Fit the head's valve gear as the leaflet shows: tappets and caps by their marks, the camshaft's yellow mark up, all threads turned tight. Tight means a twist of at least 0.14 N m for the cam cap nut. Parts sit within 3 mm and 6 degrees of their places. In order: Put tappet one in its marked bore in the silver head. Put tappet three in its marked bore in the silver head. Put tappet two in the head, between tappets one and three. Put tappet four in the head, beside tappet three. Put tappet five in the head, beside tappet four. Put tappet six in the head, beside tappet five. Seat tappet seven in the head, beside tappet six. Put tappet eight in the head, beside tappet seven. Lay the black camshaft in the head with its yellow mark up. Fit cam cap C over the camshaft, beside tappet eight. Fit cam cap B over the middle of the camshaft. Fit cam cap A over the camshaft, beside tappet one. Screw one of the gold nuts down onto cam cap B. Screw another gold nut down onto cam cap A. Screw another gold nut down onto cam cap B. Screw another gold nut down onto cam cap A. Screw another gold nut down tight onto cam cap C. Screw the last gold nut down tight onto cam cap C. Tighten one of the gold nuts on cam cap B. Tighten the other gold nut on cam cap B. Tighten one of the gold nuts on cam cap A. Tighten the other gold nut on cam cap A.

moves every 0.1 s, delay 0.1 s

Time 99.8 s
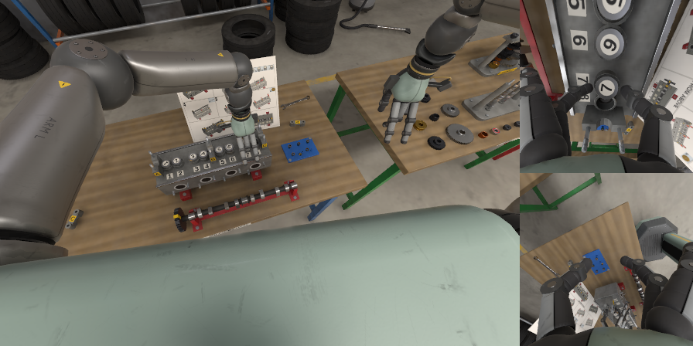C564 R595617360500600500496500400041t500469645i523603629m500529647r477602629e627529296 L484658364500600500469500595041t500531645i523403634m500472646r477407637e435553319

Lr500494495
Li500496497
Lr500496496
hold
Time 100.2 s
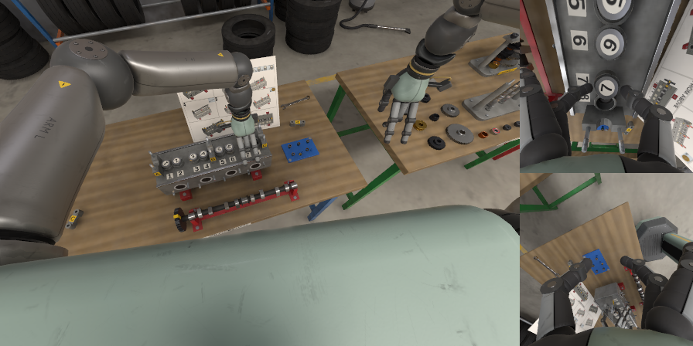C564 R595617360500600500496500400041t500469645i523603629m500529647r477602629e627529296 L484658364500600500469500595041t500531645i523400631m500472646r477400631e435553319

L498499498
hold
Lr500498498
hold
